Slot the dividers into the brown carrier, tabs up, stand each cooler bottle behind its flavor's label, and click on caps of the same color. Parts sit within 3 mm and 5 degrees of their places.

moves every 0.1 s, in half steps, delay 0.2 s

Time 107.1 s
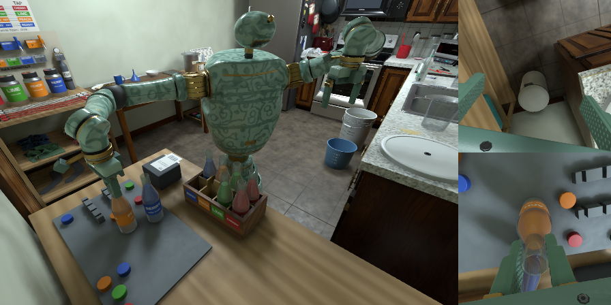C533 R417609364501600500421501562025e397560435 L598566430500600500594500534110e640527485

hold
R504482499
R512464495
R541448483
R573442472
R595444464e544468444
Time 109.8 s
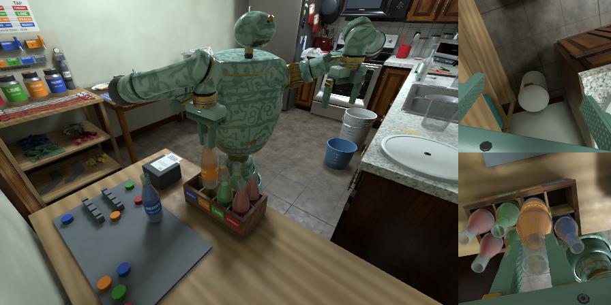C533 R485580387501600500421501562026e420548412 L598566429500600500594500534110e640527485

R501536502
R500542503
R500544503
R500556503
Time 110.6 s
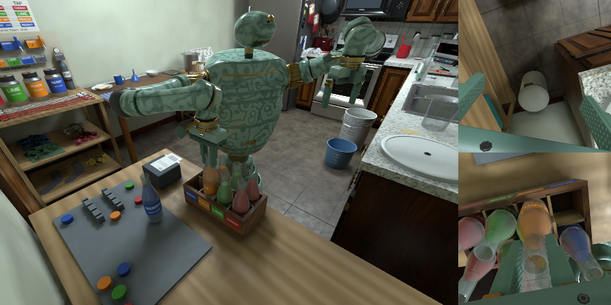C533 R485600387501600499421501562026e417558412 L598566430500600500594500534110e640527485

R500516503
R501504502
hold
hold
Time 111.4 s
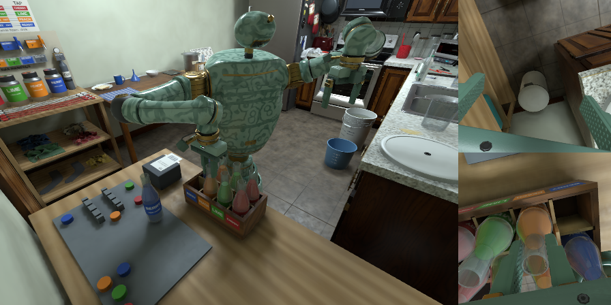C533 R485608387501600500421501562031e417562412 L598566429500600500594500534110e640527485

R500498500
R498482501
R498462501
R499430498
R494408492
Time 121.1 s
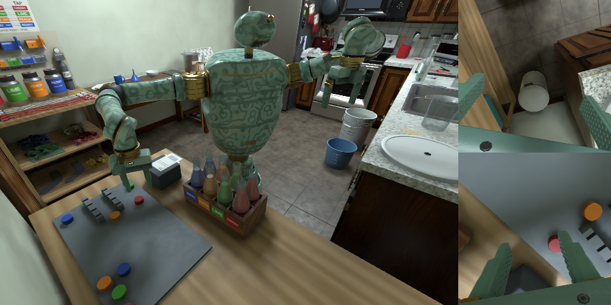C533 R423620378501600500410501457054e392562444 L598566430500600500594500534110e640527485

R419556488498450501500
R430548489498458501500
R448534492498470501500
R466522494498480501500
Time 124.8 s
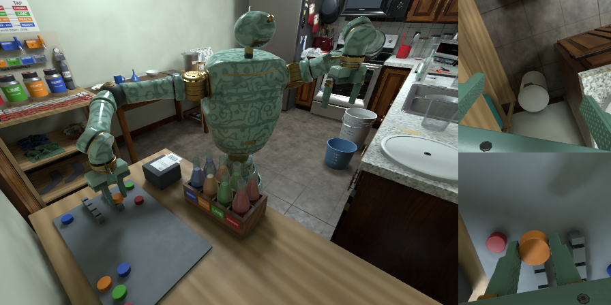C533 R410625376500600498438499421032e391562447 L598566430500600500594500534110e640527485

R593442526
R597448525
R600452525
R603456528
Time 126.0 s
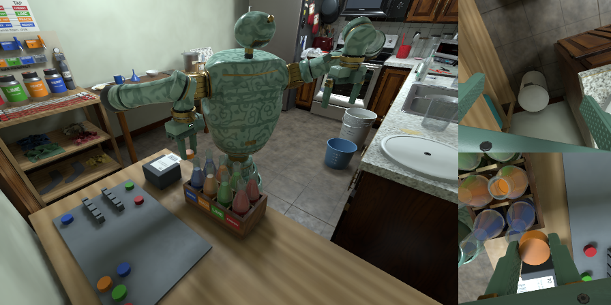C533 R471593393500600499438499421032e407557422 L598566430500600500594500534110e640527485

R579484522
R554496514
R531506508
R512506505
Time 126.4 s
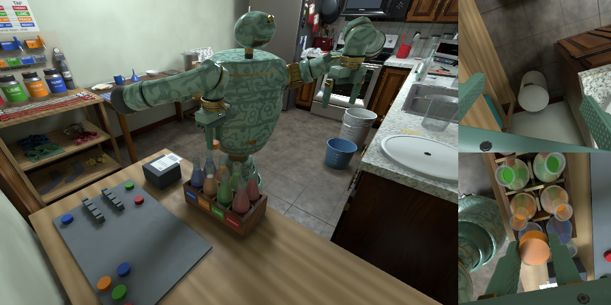C533 R492588399500600499438499421032e424554408 L598566430500600500594500534110e640527485

hold
hold
hold
R500514500
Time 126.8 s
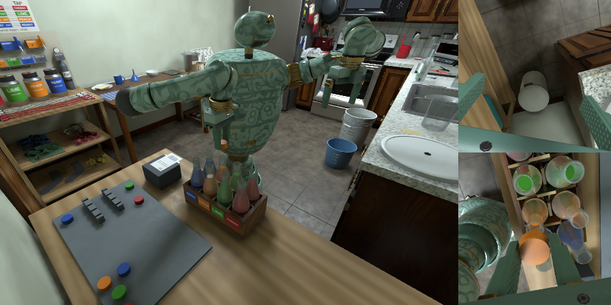C533 R495589400501600499438500421032e425554408 L598566430500600500594500534110e640527485

R497528500
R497540500
R498544501
R500538503
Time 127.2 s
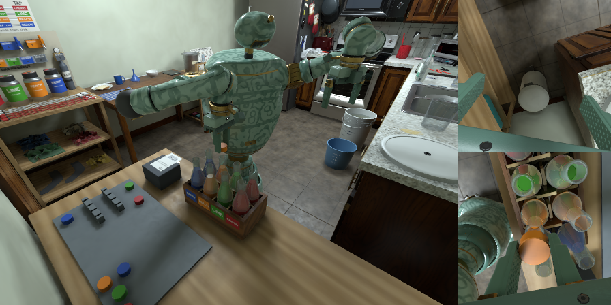C533 R495593399501600499438500421032e425556408 L598566430500600500594500534110e640527485

R498526501500500500500
R498524501
R500528500
R500526500
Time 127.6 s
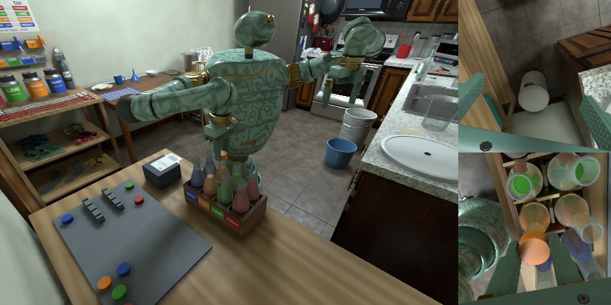C533 R494601399501600500438500421032e424561408 L598566430500600500594500534110e640527485

R498522501
R498522501
hold
hold
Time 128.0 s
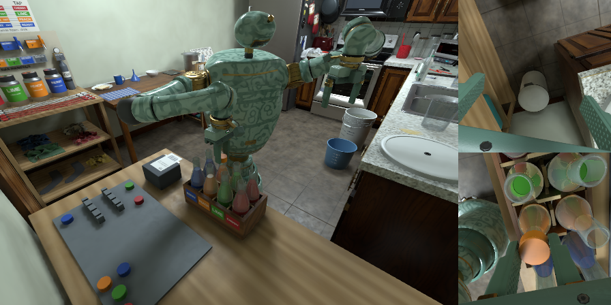C533 R495603399501600499438500421032e423562408 L598566430500600499594500534110e640527485

R498522501
hold
R500516500
R500510500
R500504500500500500500
R500500500499500498522
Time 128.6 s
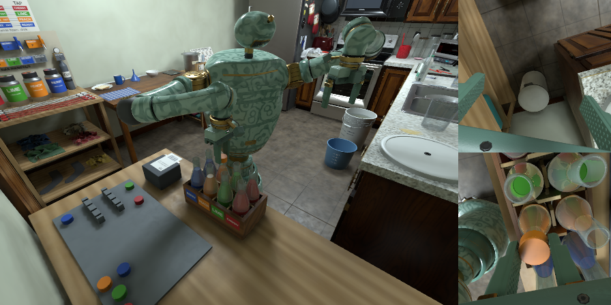C533 R495603399501600499438500421032e423562408 L598566430500600500594500534110e640527485

hold
R501498502500500500500
hold
R498496501
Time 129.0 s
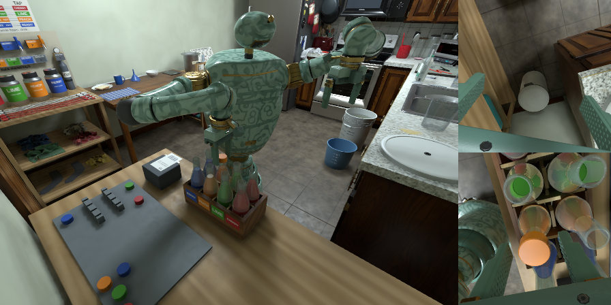C533 R495603399501600499438500421054e423562408 L598566430500600500594500534110e640527485

R498484501
R498464501
R492434499500502500500
R480414496500508500500
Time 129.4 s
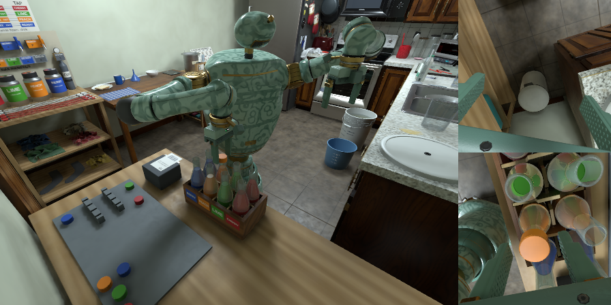C533 R495600399501600499438500421054e423561408 L598566430500600500594500534110e640527485

R450432490499520498500
R419464485497530497500
R399502481497536497500
R398528479497536497500
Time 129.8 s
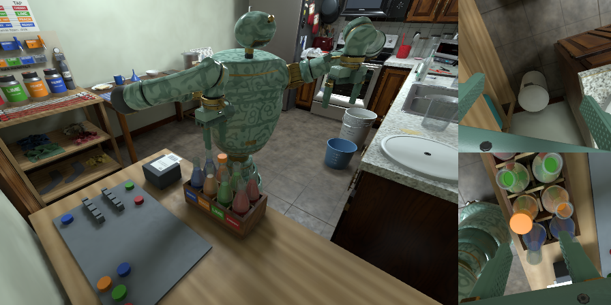C533 R487586398502600498430500428054e420554411 L598566430500600500594500534110e640527485

R399542481496536498500
R399544481496536498500
R399542481497538500500
R398542479496538501500
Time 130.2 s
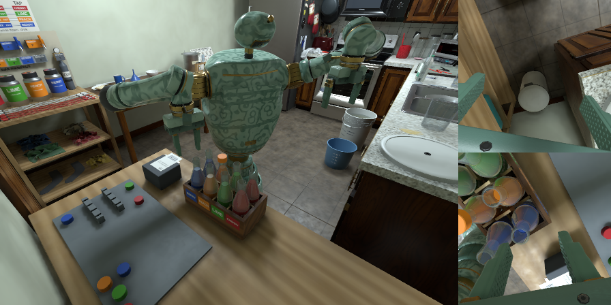C533 R463593393504600494412501452054e400559430 L598566430500600500594500534110e640527485

R398542479494536500500
R399542481494536500500
R399540481496538501500
R398542479496536501500
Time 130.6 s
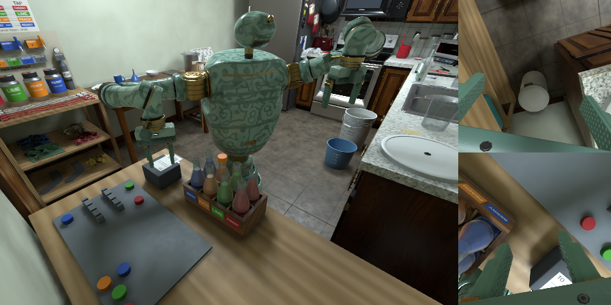C533 R444601388503600491403501475054e393560442 L598566430500600500594500534110e640527485

R398542479494536500500
R398540479494536500500
R398542479494538502500
R399542481494538502500
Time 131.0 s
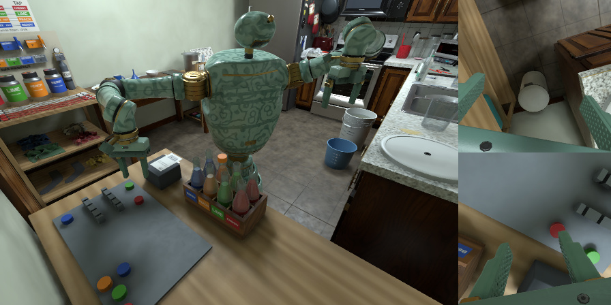C533 R419611383501599487400502505054e388560456 L598566430500600500594500534110e640527485

R398542479494536502500
R398542479494536502500e498508504
R398542479494536502500e500512494
R400540478494536502500
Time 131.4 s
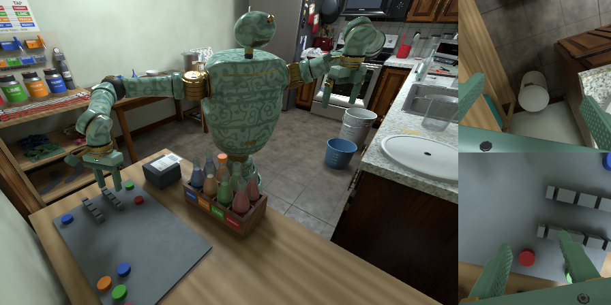C533 R400620379497599485404501529054e387559458 L598566430500600500594500534110e640527485

R401540479495536504500
R402542481495536504500
R411538481495534504500
R425530483497528503500
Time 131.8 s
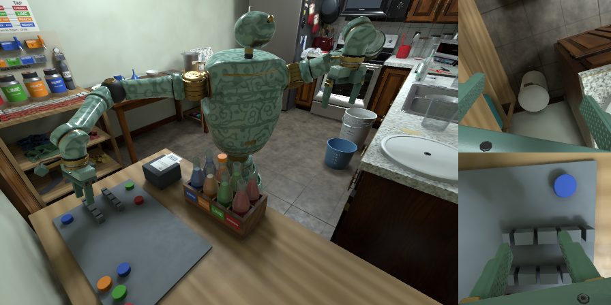C533 R378629375491598484416502554054e388561456 L598566430500600499594500534110e640527485

R447520487497520503500
R469512492497512503500
R488504495
hold
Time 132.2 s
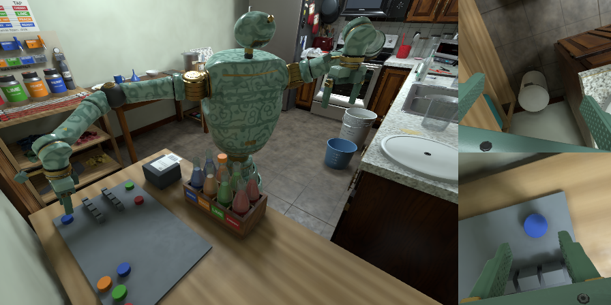C533 R363635372487598484428502569054e390563448 L598566430500600500594500534110e640527485

hold
hold
hold
hold
hold
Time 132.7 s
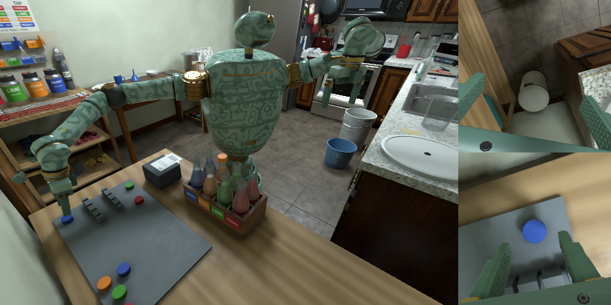C533 R363635371487598484428502569054e390563448 L598566430500600500594500534110e640527485

R502500499
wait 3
R498512501
R496526498
R493542495
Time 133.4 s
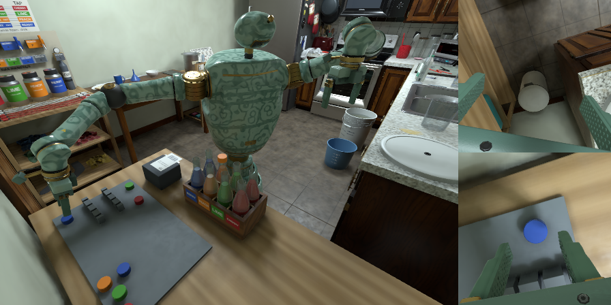C533 R363635371487598484428502569054e390563448 L598566430500600500594500534110e640527485

R494550492
R495540494
R495524497
R497510500
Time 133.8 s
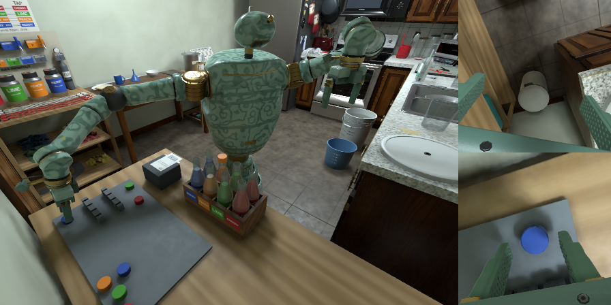C533 R362644370487598484428502569054e392565443 L598566430500600500594500534110e640527485

hold
hold
R500500500500500500460
R500500500500500500460
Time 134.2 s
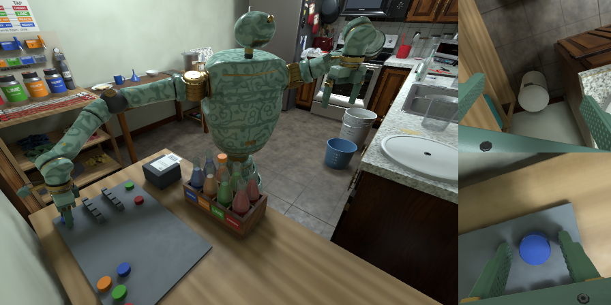C533 R362647369487598484428502569054e393566441 L598566430500600500594500534110e640527485

R501500502500500500460
R501498502500500500490
R498498501500500500490
R500498500500500500490
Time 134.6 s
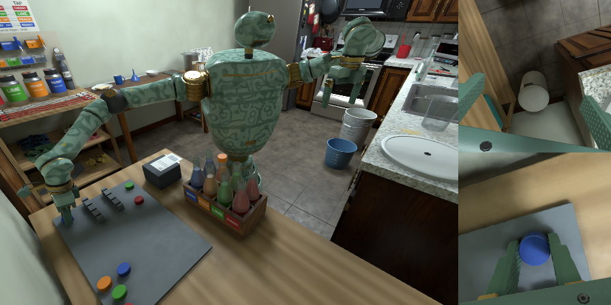C533 R362647369487598484428502569032e393566441 L598566430500600500594500534110e640527485

hold
hold
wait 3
R503484503
R510466505
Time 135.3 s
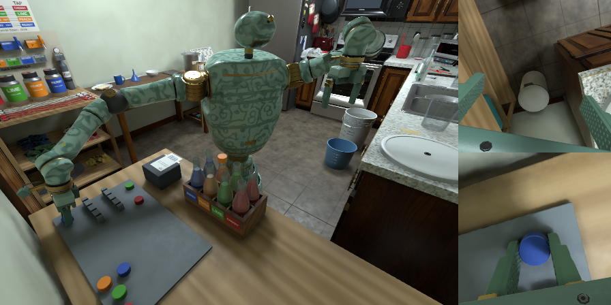C533 R362647369487598484428502569032e393566441 L598566430500600500594500534110e640527485

R533448511
R559438520
R579438528
R588442530e482492550
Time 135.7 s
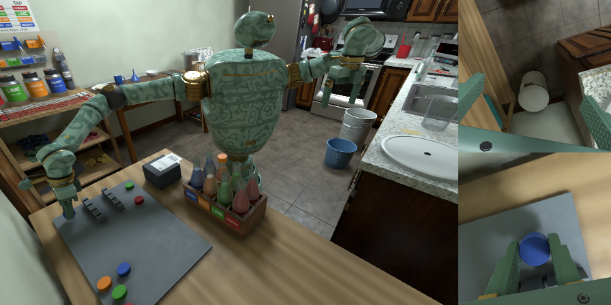C533 R369637372486598483428502569032e390563449 L597566430500600500594500534110e640527485

R594450530
R597454530
R597458533
R598460532
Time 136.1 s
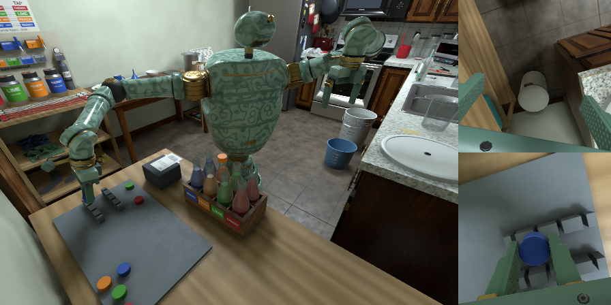C533 R385627377486598483428502569032e387561457 L598566430500600500594500534110e640527485

R599462534
R599462534e502502493
R599462534e502506487
R601462532
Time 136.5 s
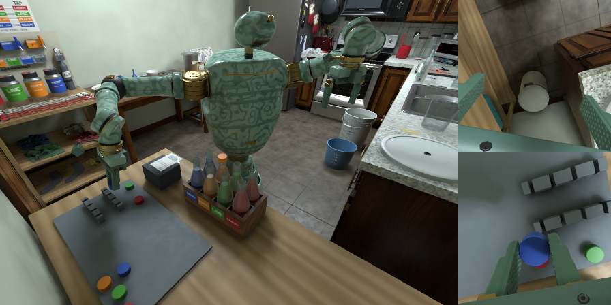C533 R409617385486598483428501569032e386560461 L598566430500600500594500534110e640527485

R599462534
R599464534
R601464532
R601462532
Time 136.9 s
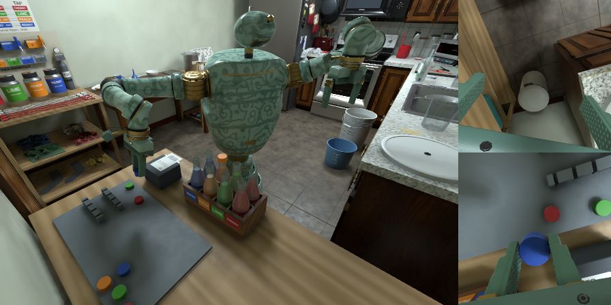C533 R427610392486598483428502569032e387560457 L598566430500600500594500534110e640527485

R601462532
R599462534
R599464534
R601462532e563488404
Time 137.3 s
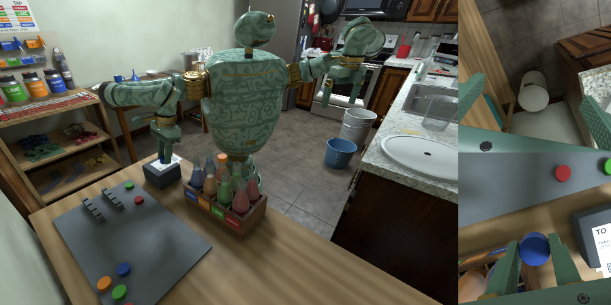C533 R450601399486598483428501569032e394560440 L598566430500600500594500534110e640527485

R601462532e574478405
R598462532e582472412
R590468531e581466426
R575472526e571464445
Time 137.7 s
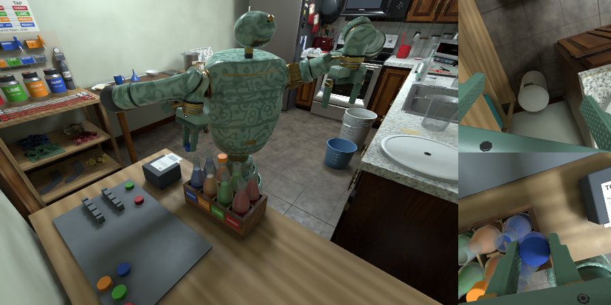C533 R469594405486598483428501569032e404558425 L598566430500600500594500534110e640527485

R552480518e551474464
R532488512
R514494507
hold
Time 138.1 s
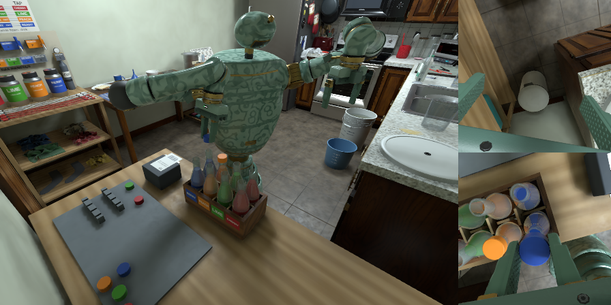C533 R482589410486598484428501569032e419551412 L598566430500600500594500534110e640527485

hold
R501500502
R500502500
R496512495
R491526492
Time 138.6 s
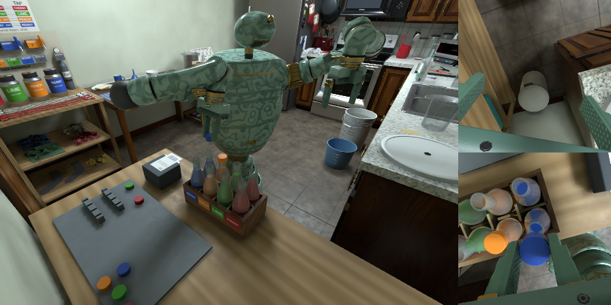C533 R483588410486598484428501569032e421551411 L598566430500600500594500534110e640527485

R491538492502500499500
R493544495
R496538498500500500500
R498526501
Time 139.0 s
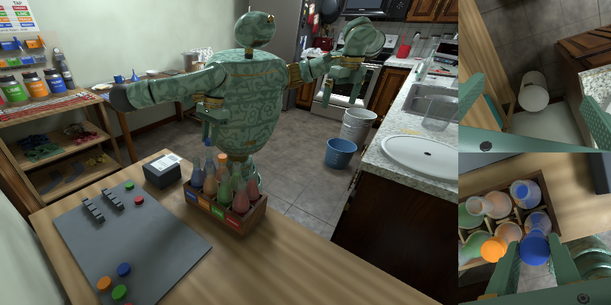C533 R482593409486598485428501569032e419554412 L598566430500600500594500534110e640527485

R500524500
R498530501
R500538500
R500524500
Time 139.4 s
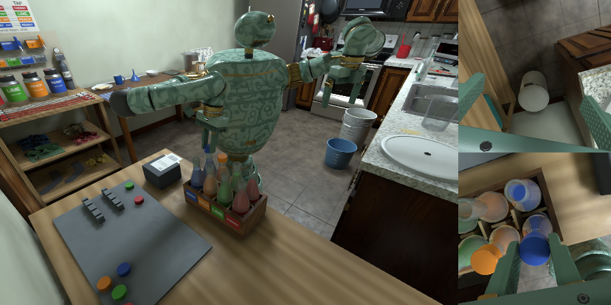C533 R482599409486598485428501569032e418557412 L598566430500600499594500534110e640527485

R500522500
hold
hold
hold
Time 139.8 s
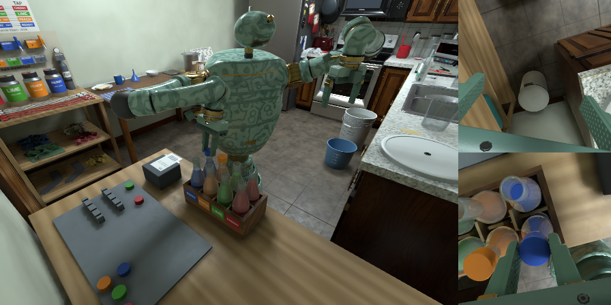C533 R482603409486598484428502569032e418559412 L598566430500600499594500534110e640527485

R500514500
R500508500
R500504500500500500500
R502500499500500500522
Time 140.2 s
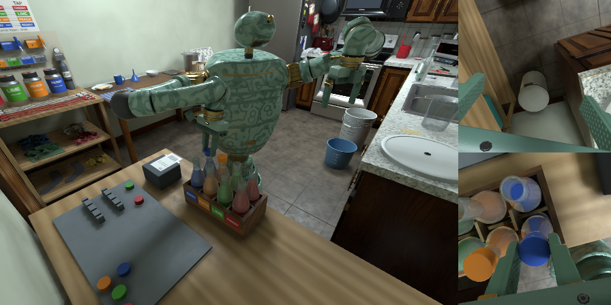C533 R482603409486598484428501569032e418559412 L598566430500600500594500534110e640527485

hold
R500498500
hold
R500494503
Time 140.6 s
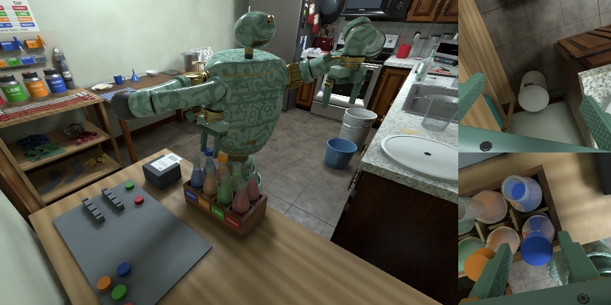C533 R482603408486598484428501569054e418559412 L598566430500600500594500534110e640527485

R500482500
R497464500
R488436495
R470424489502500499500
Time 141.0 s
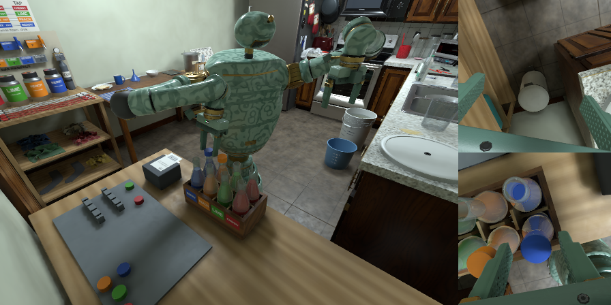C533 R482600408486598484428501569054e418558412 L598566430500600500594500534110e640527485

R440460482503498497500
R414508479505498496500
R403538485505498496500
R402550496505496496500
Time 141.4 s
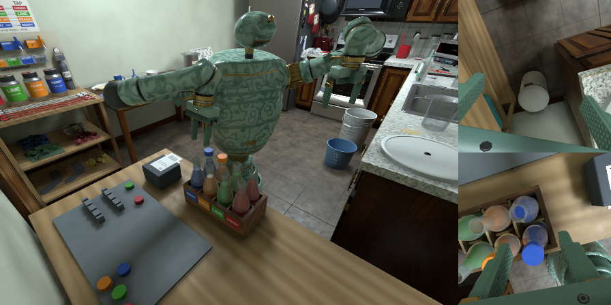C533 R473590405488598485427501568054e412553418 L598566430500600500594500534110e640527485

R405556505506496498500
R406558509505496496500
R404558511505498496500
R405558512505498496500
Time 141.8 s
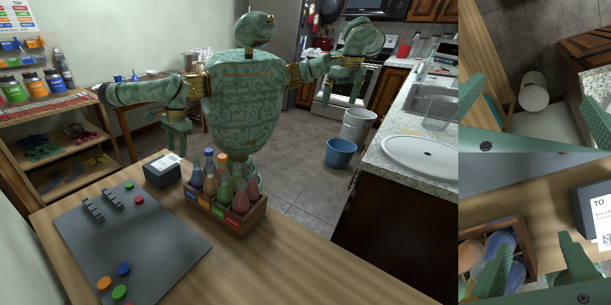C533 R453601404492599490425501567054e394559438 L598566430500600500594500534110e640527485

R407558514505496496500
R407558514503496497500e484508590
R405558515503498497500
R408558515505498496500
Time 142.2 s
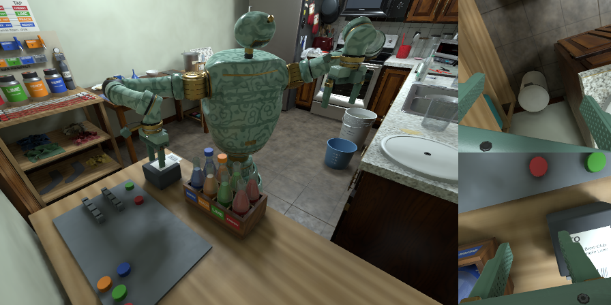C533 R432614407495600493424501565054e386561462 L598566430500600500594500534110e640527485

R408560518505496496500
R409558517505496496500e501502544
R418552515504498499500e500506534
R432542513504498499500e501506517
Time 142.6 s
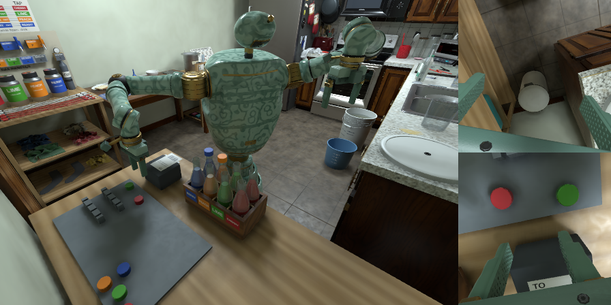C533 R410628410500600497422501563054e385562479 L598566430500600500594500534110e640527485

R452530509
R473518505
R486508502500500500500
hold
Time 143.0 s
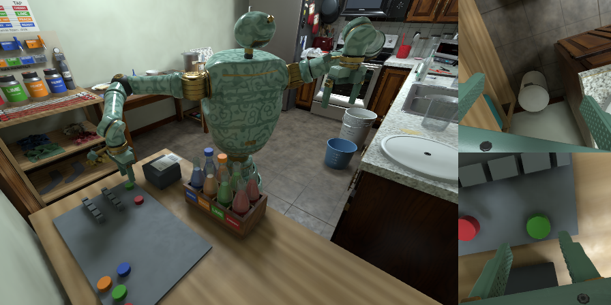C533 R400635412501600499421501562054e385563482 L598566430500600500594500534110e640527485

hold
hold
R501512502
R501526502
R500542500
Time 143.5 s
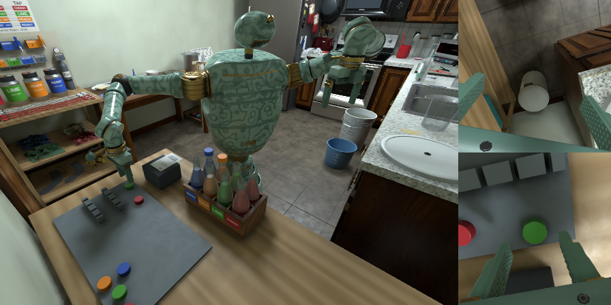C533 R399635412501600499422501562054e385563482 L598566430500600500594500534110e640527485

R502550499
R500542500
R501526502
R501510502
